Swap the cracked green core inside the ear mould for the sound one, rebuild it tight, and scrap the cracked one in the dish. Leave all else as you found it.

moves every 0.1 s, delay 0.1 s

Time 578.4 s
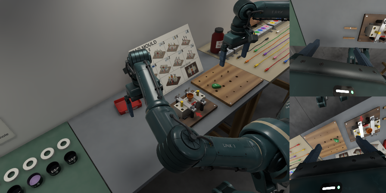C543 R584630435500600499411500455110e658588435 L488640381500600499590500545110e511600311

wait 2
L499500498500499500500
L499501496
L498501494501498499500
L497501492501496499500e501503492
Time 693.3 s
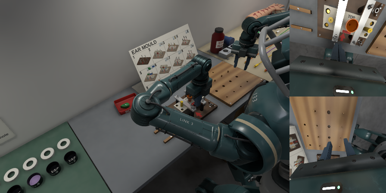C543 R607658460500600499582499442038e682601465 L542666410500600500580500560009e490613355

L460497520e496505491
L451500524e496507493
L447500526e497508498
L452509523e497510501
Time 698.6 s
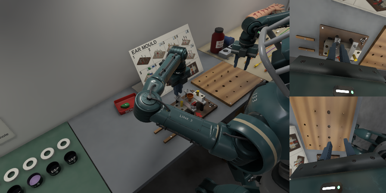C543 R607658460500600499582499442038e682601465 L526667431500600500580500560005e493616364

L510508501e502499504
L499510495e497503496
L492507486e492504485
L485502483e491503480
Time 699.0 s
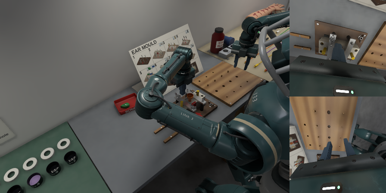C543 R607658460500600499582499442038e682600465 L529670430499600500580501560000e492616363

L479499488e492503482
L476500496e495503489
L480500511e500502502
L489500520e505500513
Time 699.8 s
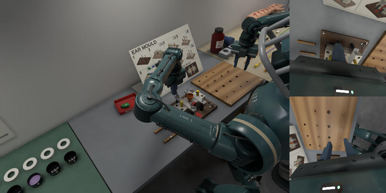C543 R607658460500600499582499442038e682601465 L522670435500600500580501560000e493617366

L521500489
L512500481
L503500476
L489499480
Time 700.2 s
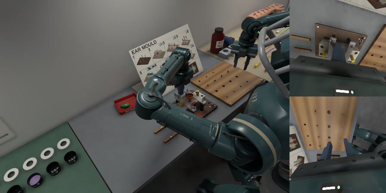C543 R607658460500600499582499442038e682601465 L529670431499600500580501560000e493617365

L480500488
L476501497
L479501511e500501501
L488501520e505498512
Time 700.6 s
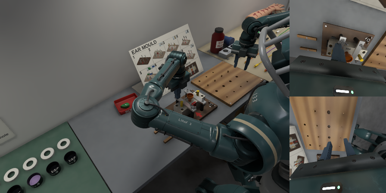C543 R607658459500600499582499442038e682601465 L522670427500600500580500560000e490618359

L498500523
L512500519
L521500512
L523500502
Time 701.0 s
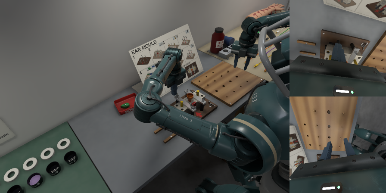C543 R607658459500600499582499442038e682601465 L522670435500600500580501560000e493618366

L520500489
L512499481
L502499477
L489500480
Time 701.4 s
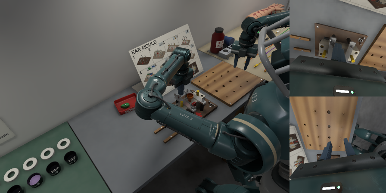C543 R607658460500600499582499442038e682601465 L529670430499600500580500560000e492617363

L479501487e492502481
L476501496e496501490
L479500510e501500502
L488500520
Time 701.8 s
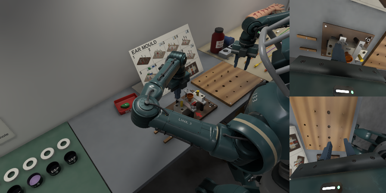C543 R607658459500600499582499442038e682601465 L522670427501600500580499560000e490618359

L498501524
L511501519
L521500512
L524500502
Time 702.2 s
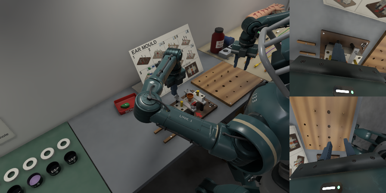C543 R607658459500600499582499442038e682601465 L522670434500600500580501560000e493618366

L521500489
L514499483
L510499481
L503496485
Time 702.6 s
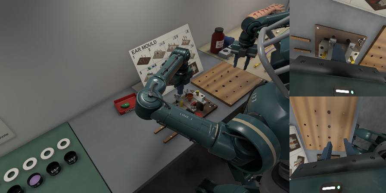C543 R607658460500600499582499442038e682601465 L529670431499600501580500560000e492617364

L499492494499500499500
L496491498499500499514
L489493498
L488501498e497499493
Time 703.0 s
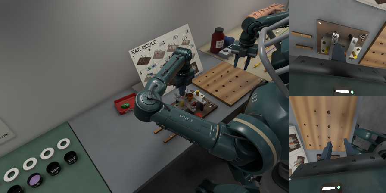C543 R607658460500600499582499442038e682601465 L529667429500600500580500560004e492617362

L493509499
L498510500
L500506500
hold
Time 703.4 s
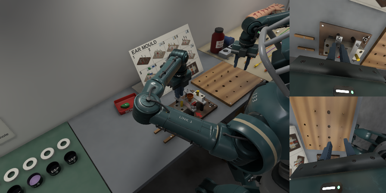C543 R607658460500600499582499442038e682601465 L526670428500600500580500560014e491617361

hold
L500500500500500500486
hold
hold
